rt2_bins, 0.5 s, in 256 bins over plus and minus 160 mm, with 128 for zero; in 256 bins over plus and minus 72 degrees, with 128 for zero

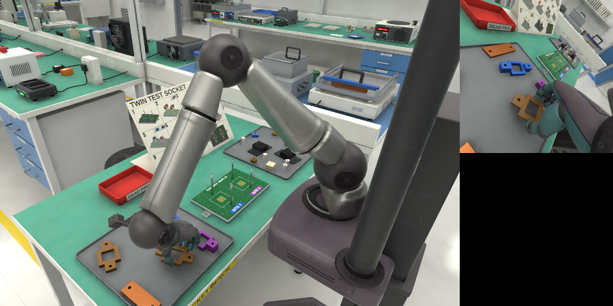R 337 274 39, 0 0 -100, 36 -93 1, 50, tips 15 16 124, 21 81 125, 4 81 125, -13 77 122, -28 77 110. Base. Camera -96 616 680, 52 -67 -53, -79 -62 1

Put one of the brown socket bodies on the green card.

0 143 64 172 128 128 115 163 128 128 128 128 128 128 128 128 128 128 128 128 128 128 128 128 128 128
